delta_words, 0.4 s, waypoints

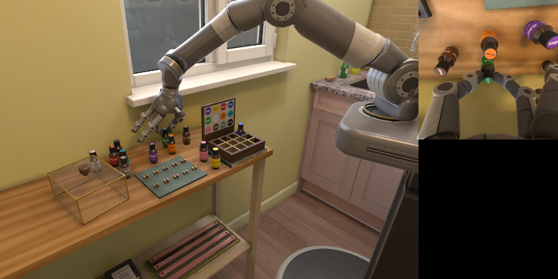R -180 460 996, -21 95 22, -82 -5 -57, 15, tips 0 -20 175, 30 114 166, 0 18 177, -30 113 165. Base. Camera 543, 0 45 89, 100 1 0

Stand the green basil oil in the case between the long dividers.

R right 22 up 72 near 17 cw 1 close 14t500517493i500490507m500474488r500487507
